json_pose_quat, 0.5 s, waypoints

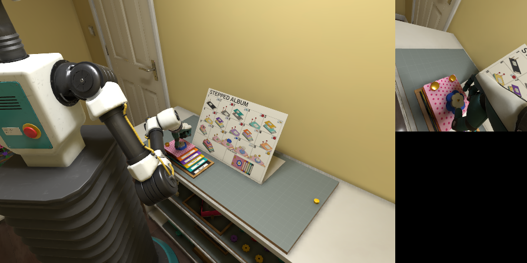R 314 -318 899, 1 0 -100, 99 -17 1, 27, tips 16 18 106, 16 75 107, 6 44 68, -10 41 59, -22 40 53. Base. Camera -567 -550 1558, 82 14 -56, 11 -99 -8
{"arm": {"position": [0.314, -0.318, 0.899], "rotation": [0.002, 0.764, 0.645, 0.002], "gripper": 0.027, "thumb": [0.016, 0.018, 0.106], "index": [0.016, 0.075, 0.107], "middle": [0.006, 0.044, 0.068], "ring": [-0.010, 0.041, 0.059], "little": [-0.022, 0.040, 0.053]}, "base": [0.000, 0.000, 0.000]}

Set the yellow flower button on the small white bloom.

{"arm": {"position": [0.314, -0.319, 0.902], "index": [0.016, 0.074, 0.107], "middle": [0.006, 0.044, 0.073], "ring": [-0.010, 0.040, 0.065], "little": [-0.021, 0.040, 0.058]}, "base": [0.000, 0.000, 0.001]}
